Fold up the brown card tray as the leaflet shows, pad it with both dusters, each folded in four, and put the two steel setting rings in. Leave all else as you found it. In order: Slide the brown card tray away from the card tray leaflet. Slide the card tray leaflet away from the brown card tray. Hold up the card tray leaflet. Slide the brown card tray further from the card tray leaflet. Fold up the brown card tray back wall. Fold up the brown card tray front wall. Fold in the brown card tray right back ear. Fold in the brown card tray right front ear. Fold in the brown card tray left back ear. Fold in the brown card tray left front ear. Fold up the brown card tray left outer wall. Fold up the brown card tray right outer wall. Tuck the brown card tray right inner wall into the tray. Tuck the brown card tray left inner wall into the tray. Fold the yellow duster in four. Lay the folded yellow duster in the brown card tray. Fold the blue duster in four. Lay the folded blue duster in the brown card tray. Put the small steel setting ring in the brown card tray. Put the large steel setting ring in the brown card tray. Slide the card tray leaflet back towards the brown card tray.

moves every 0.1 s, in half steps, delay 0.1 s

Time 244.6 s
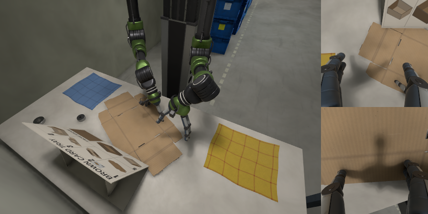C549 R488671384500600500440500580126t500425646i512574647m488574647e462605483 L510640334479593469418500557127t500575645i512426646m488426647e550605424

Rm500498500
Ri500498501
hold
hold
Rt500503502
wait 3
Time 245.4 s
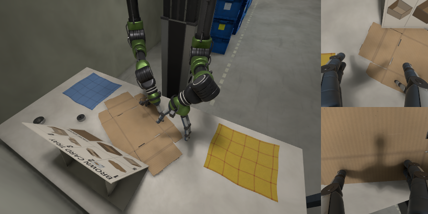C549 R488671384500600500440500580126t500425646i512574646m488574646e462605483 L510640334479593469418500557127t500575645i512426646m488426647e550605424

Rm500498501
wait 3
Rm500498502
Ri500499502
hold
Rm500498501
hold
Ri500498500
Rt500502500
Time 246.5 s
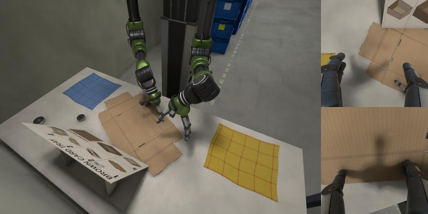C549 R489671384500600500440499580126t500425646i512574648m488574647e462605482 L510640334479593469418500557127t500575645i512426646m488426647e550605424

Rm500498500
Ri500498500
hold
hold
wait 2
Rt500503502
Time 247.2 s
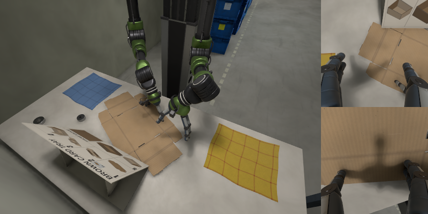C549 R488671384500600500440499580126t500425645i512574646m488574646e462605482 L510640334479593469418500557127t500575645i512426646m488426647e550605424

Rm500497501
Ri500499501
hold
hold
hold
hold
Ri500498500
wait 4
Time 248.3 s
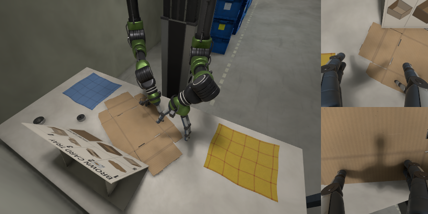C549 R488671384500600500440500580126t500425646i512574646m488574646e462605483 L510640334479593469418500557127t500575645i512426646m488426647e550605424

hold
hold
hold
hold
Ri500499501
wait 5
Ri500498501
hold
hold
Rm500498502
Rt500503501
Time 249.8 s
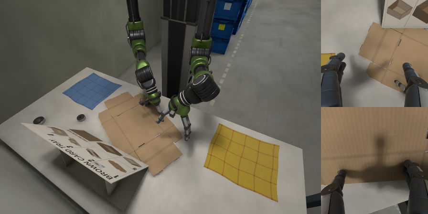C549 R488671384500600500440500580126t500425646i512574647m488574646e462605483 L510640334479593469418500557127t500575645i512426646m488426647e550605424

hold
hold
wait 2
Rm500497500
Rt500502501
hold
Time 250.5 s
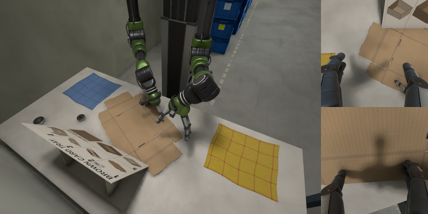C549 R488671384500600500440499580126t500425645i512574647m488574647e462605482 L510640334479593469418500557127t500575645i512426646m488426647e550605424

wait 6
Ri500498500
hold
hold
hold
hold
Ri500498501
hold
hold
hold
hold
hold
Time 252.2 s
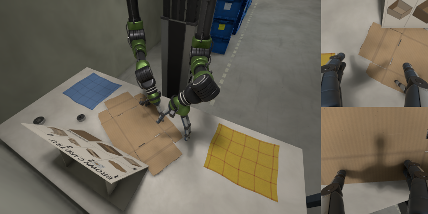C549 R488671384500600500440500580126t500425645i512574646m488574646e462605483 L510640334479593469418500557127t500575645i512426646m488426647e550605424

hold
Rt500503501i500498502
hold
hold
Ri500498501m500497502
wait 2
Ri500498500m500497501
hold
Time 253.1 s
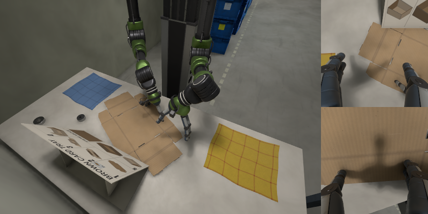C549 R488671384499600500440499580126t500425645i512574647m488574647e462605482 L510640334479593469418500557127t500575645i512426646m488426647e550605424

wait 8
Rm500498500
hold
hold
hold
hold
hold
hold
hold
Rt500502502m500498502
hold
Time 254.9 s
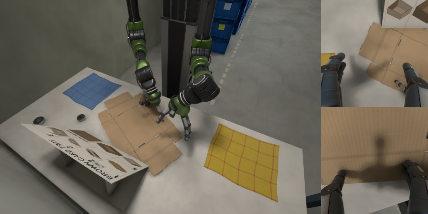C549 R488671384500600500440500580126t500425646i512574646m488574646e462605483 L510640334479593469418500557127t500575645i512426646m488426647e550605424

hold
hold
Ri500498501
Rt500502500m500498500
hold
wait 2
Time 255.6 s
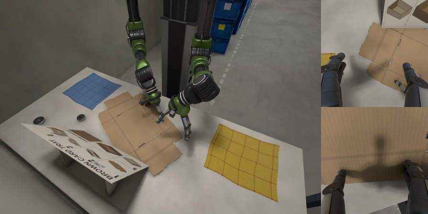C549 R488671384500600500440500580126t500425646i512574647m488574647e462605483 L510640334479593469418500557127t500575645i512426646m488426647e550605424

hold
hold
Rt500503501
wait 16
Rm500498501
hold
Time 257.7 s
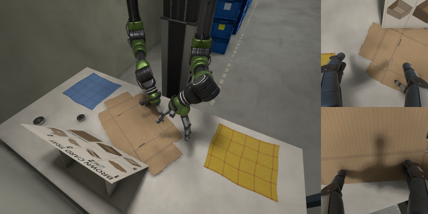C549 R488671384500600500440500580126t500425645i512574647m488574646e462605483 L510640334479593469418500557127t500575645i512426646m488426647e550605424

hold
hold
hold
Ri500497501
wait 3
Rm500497502
hold
hold
Rm500497501
Rt500502502i500498501
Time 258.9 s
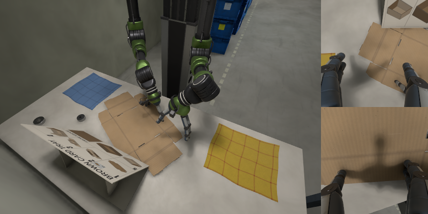C549 R488671384500600501440499580126t500425645i512574647m488574647e462605482 L510640334479593469418500557127t500575645i512426646m488426647e550605424

hold
hold
Rt500503501m500498500
hold
Ri500498500
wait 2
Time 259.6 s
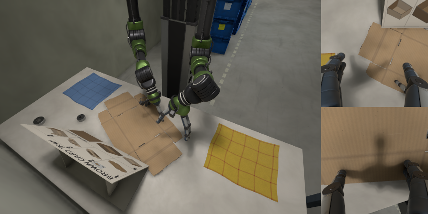C549 R488671384500600500440500580126t500425646i512574646m488574646e462605483 L510640334479593469418500557127t500575645i512426646m488426647e550605424

Rt500503501i500498501
Rt500503500
hold
Ri500498501
hold
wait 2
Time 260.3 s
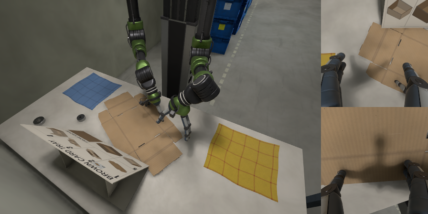C549 R488671384500600500440499580126t500425645i512574646m488574646e462605482 L510640334479593469418500557127t500575645i512426646m488426647e550605424

Rt500503502
hold
hold
Rm500497502
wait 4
Ri500498502m500497501
hold
hold
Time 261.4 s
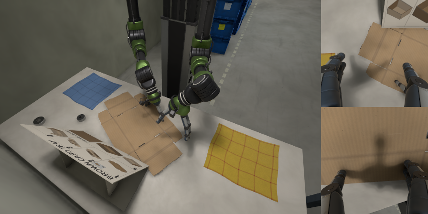C549 R488671384500600500440500580126t500425645i512574647m488574647e462605482 L510640334479593469418500557127t500575645i512426646m488426647e550605424

Ri500498501
Rt500502501
Ri500498500
hold
Rm500497500
Ri500498500
hold
Rm500498501
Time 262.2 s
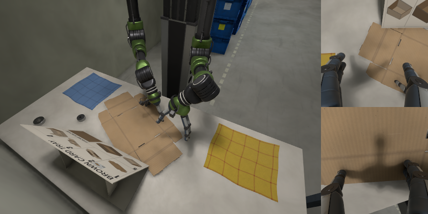C549 R488671384500600500440500580126t500425645i512574646m488573646e462605483 L510640334479593469418500557127t500575645i512426646m488426647e550605424

hold
hold
hold
hold
Ri500498501
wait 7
Rm500498502
Ri500498502
Rm500498501
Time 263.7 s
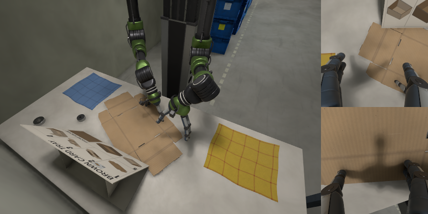C549 R488671384500600500440500580126t500425645i512574646m488574647e462605483 L510640334479593469418500557127t500575645i512426646m488426647e550605424

hold
Ri500498501
Rt500503501
Ri500498500
Rm500499501
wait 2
Rm500498500
Rt500502501
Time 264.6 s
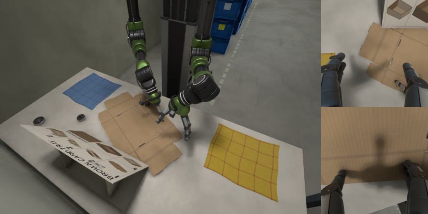C549 R488671384500600500440499580126t500425645i512574647m488574647e462605482 L510640334479593469418500557127t500575645i512426646m488426647e550605424

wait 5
Ri500497501
hold
hold
hold
hold
